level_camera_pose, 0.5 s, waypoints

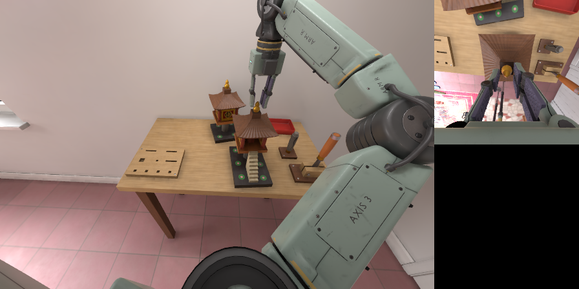R 138 247 478, 0 100 0, 100 0 6, 27. Base. Camera 546, 0 68 73, 100 0 0
R535562370500600500600500506027 B500500500

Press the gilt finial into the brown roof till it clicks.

R539553359500600500600500506060
